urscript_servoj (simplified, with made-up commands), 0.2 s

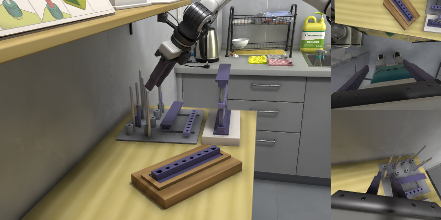R joints -52 141 38 97 -103 59 -86, 611 -363 204, 49 -35 -80, -58 -81 0, 34. L joints 121 18 -72 123 -51 94 -68, 210 35 327, 0 0 -100, 0 -100 0, 128. Torso joints 388. Camera 600 649 493, -2 -94 -35, -100 4 -4
right: servoj([-0.9055, 2.4659, 0.6588, 1.6872, -1.8030, 1.0375, -1.5045])
right: rq_move(188)
left: servoj([2.1063, 0.3102, -1.2652, 2.1495, -0.8872, 1.6458, -1.1941])
left: rq_move(0)
set_torso([0.388])

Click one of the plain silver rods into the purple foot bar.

right: servoj([-0.9498, 2.4759, 0.6490, 1.6466, -1.8200, 1.0014, -1.5031])
right: rq_move(208)
